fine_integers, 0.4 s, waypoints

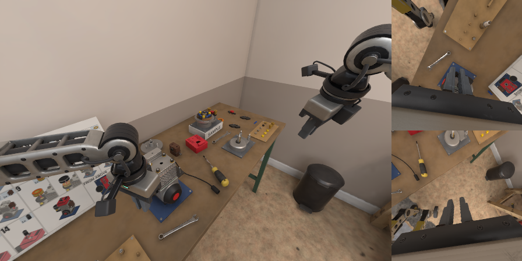R 409 -362 317, 28 -11 -95, 32 -93 20, 15. L 367 91 158, -1 0 -100, 52 86 -1, 9. Base. Camera 128 -14 541, 82 -13 -55, -16 -99 0
40933,-36190,31710,29117,5218,3890,1524,36732,9055,15773,-8420,-30213,94,922,0,0,0

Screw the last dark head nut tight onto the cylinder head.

40966,-36190,31693,29115,5220,3894,1524,40790,8499,18884,5061,-31029,29,0,-4,7,2
